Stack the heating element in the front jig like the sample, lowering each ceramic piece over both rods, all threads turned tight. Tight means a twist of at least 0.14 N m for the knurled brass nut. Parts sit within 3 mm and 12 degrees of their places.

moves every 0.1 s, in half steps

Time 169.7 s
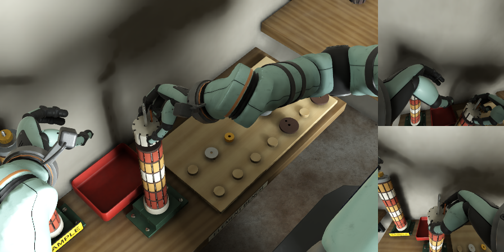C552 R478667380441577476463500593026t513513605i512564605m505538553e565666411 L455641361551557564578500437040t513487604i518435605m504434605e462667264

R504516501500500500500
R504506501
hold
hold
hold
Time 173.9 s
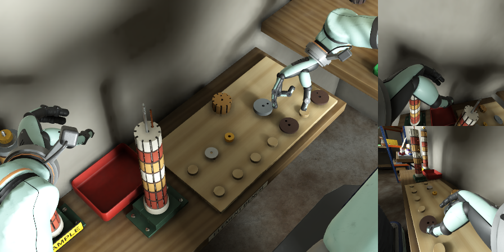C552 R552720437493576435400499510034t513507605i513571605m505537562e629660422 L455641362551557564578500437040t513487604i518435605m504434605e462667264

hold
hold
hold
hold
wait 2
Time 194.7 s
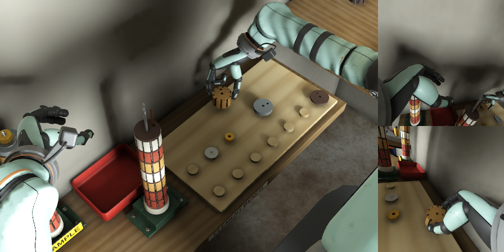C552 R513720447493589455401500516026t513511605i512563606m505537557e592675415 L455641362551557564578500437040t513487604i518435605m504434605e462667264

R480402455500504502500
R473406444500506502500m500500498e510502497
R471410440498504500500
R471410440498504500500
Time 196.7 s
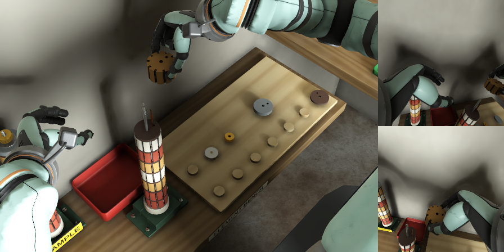C552 R484641392459589478453500588026t513511605i512563605m505538553e559643423 L455641361551557564578500437040t513487604i518435605m504434605e462667264

R465498427500508500500e441454472
R478510449e463492471
R491510473
R501504490
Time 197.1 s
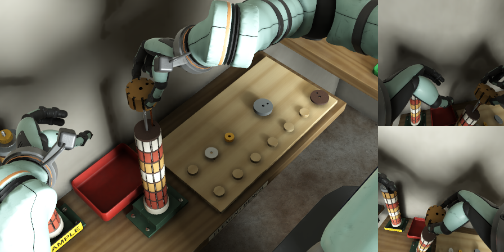C552 R478643380459589480456500590026t513511605i512563605m505538553e550637418 L455641361551557564578500437040t513487604i518435605m504434605e462667264

hold
R504496501
hold
R502496500500502500500
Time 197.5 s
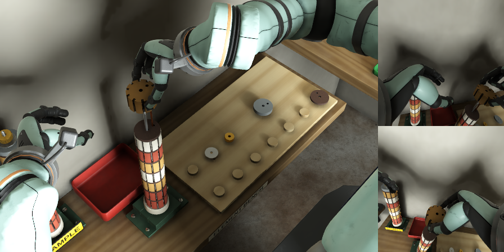C552 R478643380459589480456500590026t513511605i512563605m505538553e550638418 L455641361551557564578500437040t513487604i518435605m504434605e462667264

hold
hold
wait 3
R504496499
R506496499
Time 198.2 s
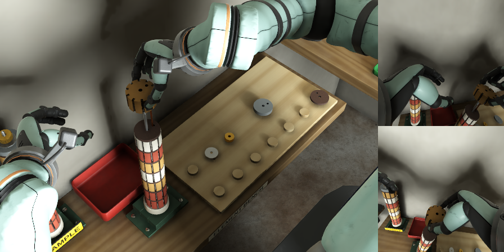C552 R478643380459589480457500590026t513511605i512563605m505538553e550637418 L455641361551557564578500437040t513487604i518435605m504434605e462667264

hold
hold
hold
R504498501
R506500503498500500500
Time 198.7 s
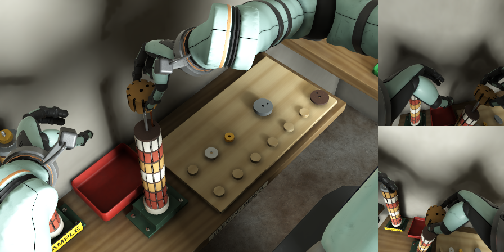C552 R479643380459589480457500590026t513511605i512563605m505538553e550637418 L455641361551557564578500437040t513487604i518435605m504434605e462667264

R506502503
R506504503
R504506501
R504508499
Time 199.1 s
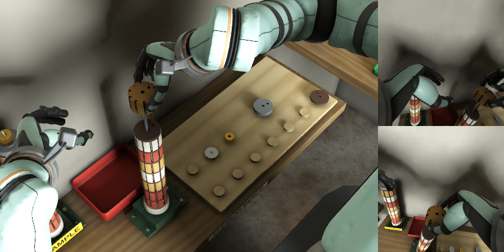C552 R479645380459589480457501590026t513511605i512563605m505538553e551639418 L455641361551557564578500437040t513487604i518435605m504434605e462667264

R504506499
R504502501
hold
hold
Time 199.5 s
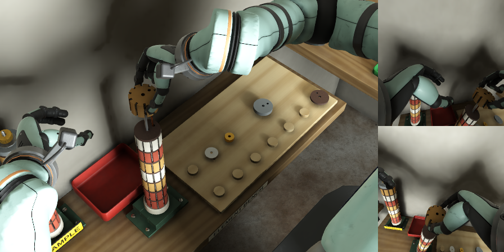C552 R479646380459589479457501590026t513511605i512563605m505538553e552640418 L455641361551557564578500437040t513487604i518435605m504434605e462667264

R504498499
R504510499
R502522498
R502526500
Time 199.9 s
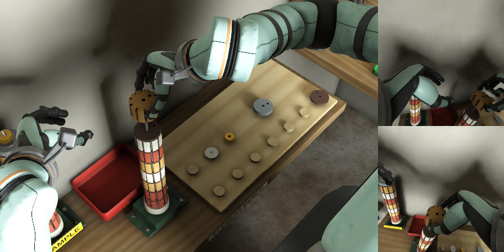C552 R479649380459589479457501590026t513511605i512563605m505538553e552642418 L455641361551557564578500437040t513487604i518435605m504434605e462667264

R504528501
R504538501
R504544499
R504534499
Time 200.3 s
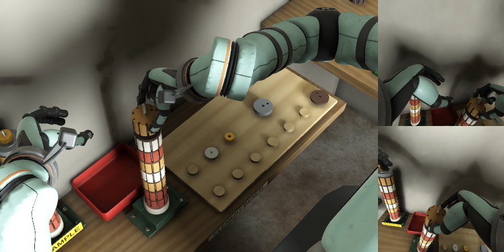C552 R479659380459589479457501590026t513511605i512563605m505538553e555649417 L455641361551557564578500437040t513487604i518435605m504434605e462667264

R504518501
R504506501
hold
hold
R504498501t501514498i501487497
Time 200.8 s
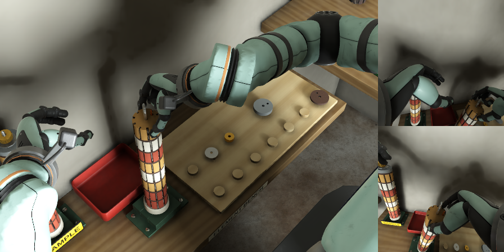C552 R479661380459589479457501590026t513511605i512563605m505538553e556651417 L455641361551557564578500437040t513487604i518435605m504434605e462667264

Rt500505500i500496500
Rt500499500i500501500
R506496501t500499500
R523496509t500498500i500501500
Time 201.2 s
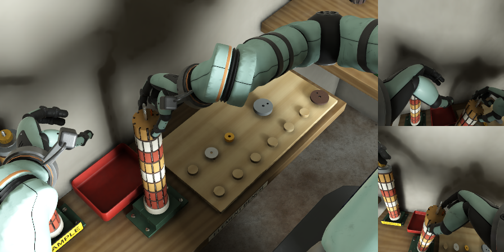C552 R480661381459589480457501590029t513510605i512565606m505538553e557651417 L455641361551557564578500437040t513487604i518435605m504434605e462667264

R544498520t500498500i500502500
R564504533500494498500t500495500i500507500m500500501
R577514544502488498500t500498500m500499505
R576528550506480497500m500498506
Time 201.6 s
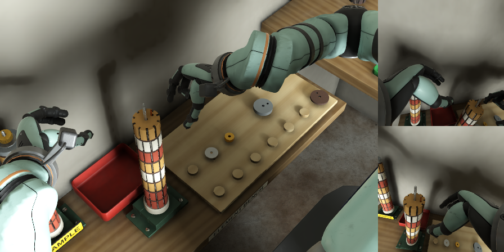C552 R492663387460589478453500588034t513506605i512570606m505537554e570654424 L455641361551557564578500437040t513487604i518435605m504434605e462667264

R573540556509470495500i501501500m500499506
R571544558509466495500t500501500m500500505
R569546555508466497500
R569546555508466497500
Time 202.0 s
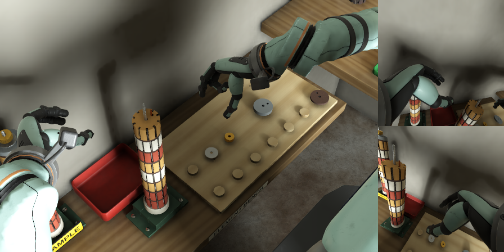C552 R509675401469592475430496572034t513507605i513571606m505536562e598656431 L455641362551557564578500437040t513487604i518435605m504434605e462667264

R569546555511466495500
R569546555511466495500
R567546555508466497500
R568544553508466497500
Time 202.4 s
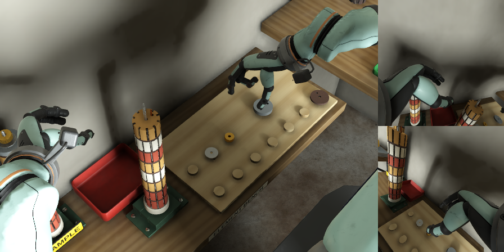C552 R523684412478594476416494554034t513507605i513571606m505537562e625648431 L455641362551557564578500437040t513487604i518435605m504434605e462667264

R568546553509466495500
R568546553509466495500
R568544553508466497500
R567544555508466497500
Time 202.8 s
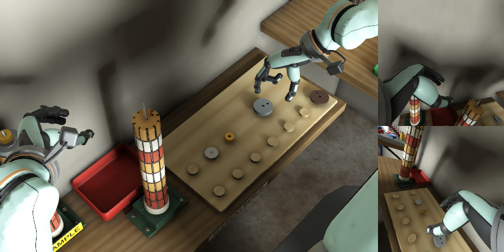C552 R541697426488597477404494527034t513507605i513571606m505537562e638635430 L455641362551557564578500437040t513487604i518435605m504434605e462667264

R567544555510466497500
R567544555510466497500
R568544553511466495500
R568544551511466495500
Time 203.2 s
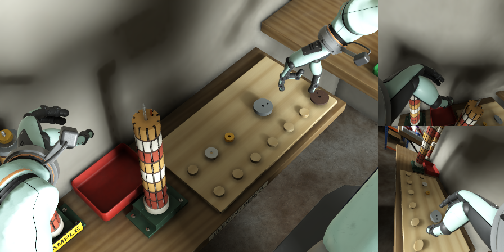C552 R556707439496598483400496501034t513507605i513571606m505537562e642631428 L455641362551557564578500437040t513487604i518435605m504434605e462667264

R568544551508466497500
R566544551508466497500
R561540546509468495500
R546530534508476497500
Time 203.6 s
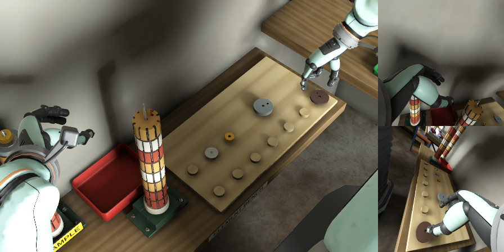C552 R570717451501599488403498477034t513507605i513571606m505537562e643639426 L455641362551557564578500437040t513487604i518435605m504434605e462667264

R527518522506486499500
R513506508
R504498501502498498500
hold
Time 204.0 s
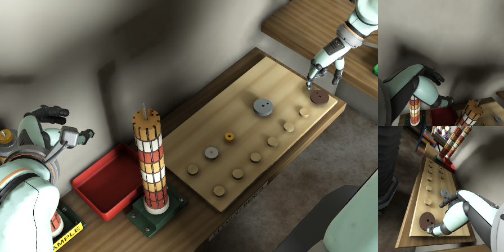C552 R573719453502599490404499473034t513507605i513571606m505537562e642641425 L455641362551557564578500437040t513487604i518435605m504434605e462667264

hold
hold
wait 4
R499496496
hold
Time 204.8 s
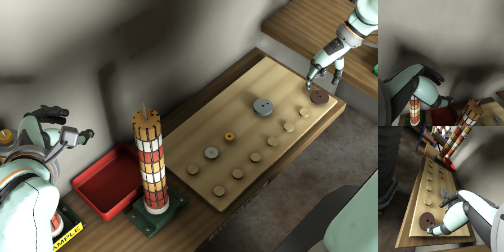C552 R573719453502599490404500473034t513507605i513571606m505537562e642641425 L455641362551557564578500437040t513487604i518435605m504434605e462667264

hold
hold
R500512498
R500528498
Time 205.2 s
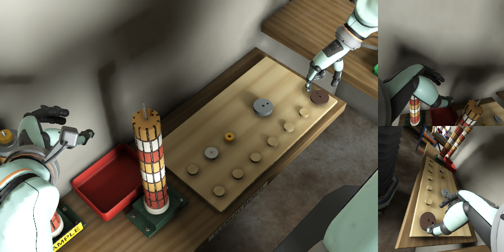C552 R572722453502599490404499473034t513507605i513571606m505537562e642642425 L455641362551557564578500437040t513487604i518435605m504434605e462667264

R500534498
R502534498
R502528496
R501520496
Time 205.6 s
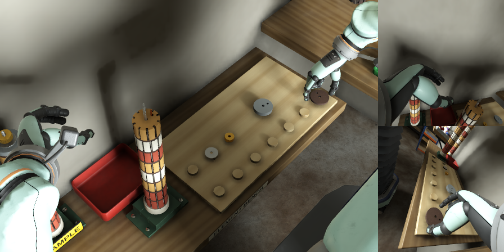C552 R573729453502599490404499473034t513507605i513571606m505537562e640648424 L455641362551557564578500437040t513487604i518435605m504434605e462667264

R500510498
hold
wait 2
Rt500505500i500495500
R500496498t500510500i500490500
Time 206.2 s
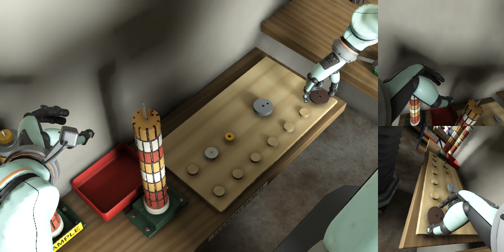C552 R573730452502599490404500473030t513509605i513569606m505537562e639649424 L455641362551557564578500437040t513487604i518435605m504434605e462667264

Rt500503500i500498500
Rt500508499i500492499m500500499
Rt501513498i501487498m500500497
Rt501516497i502484497
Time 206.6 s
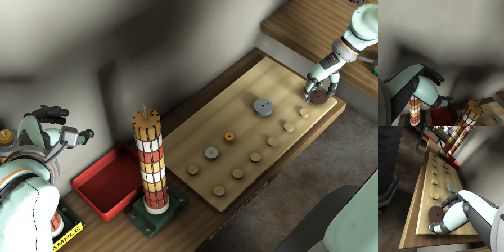C552 R573730452502599490404500473025t513514605i513565605m505537561e639649424 L455641362551557564578500437040t513487604i518435605m504434605e462667264

R500482498t501517497i502483497m500500497
R500458498i502482496m500500497
R491436491500504500500
R475418479500510500500m500500497
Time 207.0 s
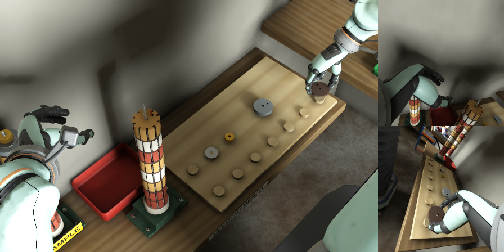C552 R572722452502599490403500474024t513514605i513564605m506537557e642644425 L455641362551557564578500437040t513487604i518435605m504434605e462667264

R456414464500516500500
R442422452498524500500
R434432447498528502500t501518497i501483497m500500498
R433434445500528502500
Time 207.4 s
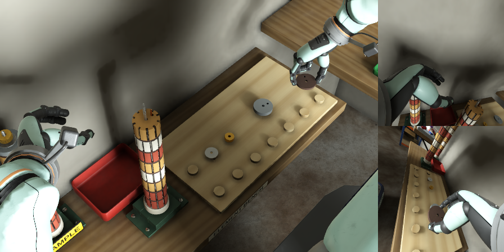C552 R558704441501599490400500493024t513514605i513564605m506537554e643631427 L455641362551557564578500437040t513487604i518435605m504434605e462667264

R433434445500528502500
R431434445498528502500
R431434443498528500500t501517496m500501499
R433434445500528500500
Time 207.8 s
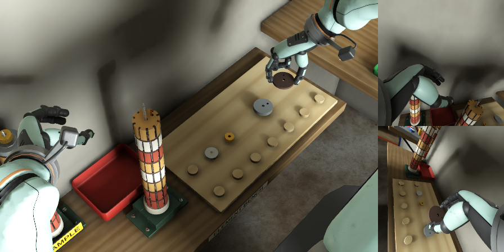C552 R544691430499599490401500512024t513514605i513565606m506537553e638626431 L455641362551557564578500437040t513487604i518435605m504434605e462667264

R432434447500530502500
R432434445498530502500
R432434445498528502500
R431434445500528502500
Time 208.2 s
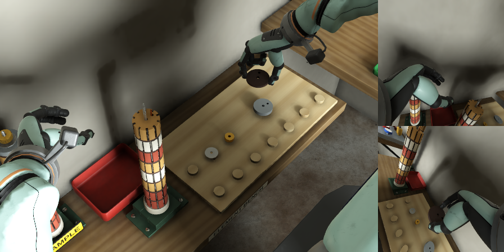C552 R527675417496599490406499535024t513514604i513565606m506538553e624631436 L455641362551557564578500437040t513487604i518435605m504434605e462667264

R431436445500528502500
R433436445498528500500
R434434445498530500500
R435434443500530500500
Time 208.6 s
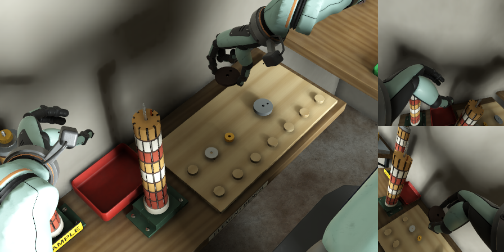C552 R511661405494599491416500555024t513514604i512565606m506538553e597629440 L455641362551557564578500437040t513487604i518435605m504434605e462667264

R435434443500528500500
R432434445500528502500
R432438445500526502500
R431442443500524500500
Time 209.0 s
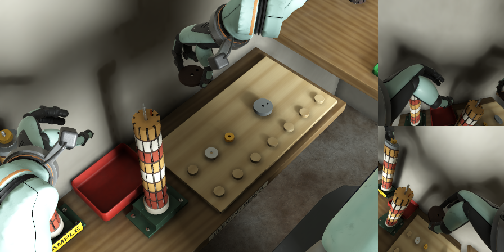C552 R495648393492599493429500571024t513514604i512565606m506538553e570615434 L455641361551557564578500437040t513487604i518435605m504434605e462667264

R427458440500518500500e402448443
R425482438500510502500e413480440
R436502447e432506449
R460514467e458516466
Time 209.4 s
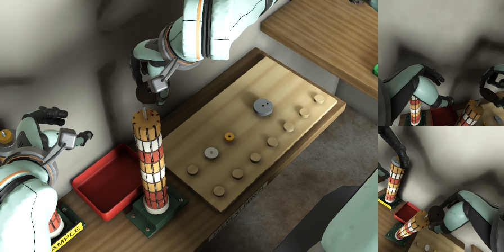C552 R480646380492599494435500576024t513514604i513565606m506538553e551607422 L455641361551557564578500437040t513487604i518435605m504434605e462667264

R482514486500500502500e478520483
R497506496
hold
hold
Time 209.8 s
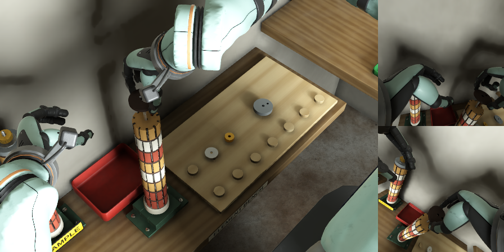C552 R478647379492599494435499576024t513514604i513565606m506538553e548610419 L455641362551557564578500437040t513487604i518435605m504434605e462667264

hold
hold
hold
hold
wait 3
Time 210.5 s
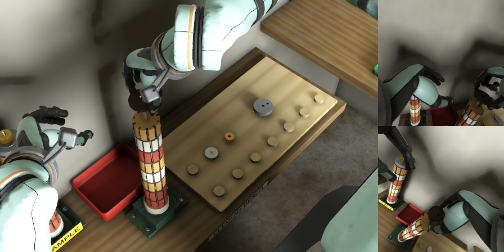C552 R478647379491599494435499576024t513514604i513565606m506538553e548610420 L455641361551557564578500437040t513487604i518435605m504434605e462667264

Rt500516497i502482496
R506496503
hold
hold
hold
